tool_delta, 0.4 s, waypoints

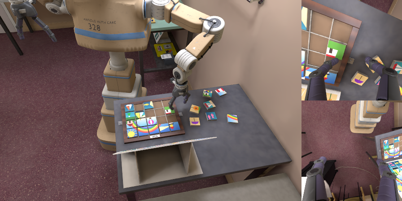R -484 426 731, 0 100 0, 99 0 -14, 126, tips 0 -74 146, 0 74 147. L 146 805 672, 3 100 0, 85 -3 52, 68, tips 0 42 146, 0 -42 146. Base. Camera 860, -1 75 66, 100 1 0

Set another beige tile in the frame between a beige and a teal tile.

R500500500500500500500 L468587501501501423501t500501500i500499500 B500500500
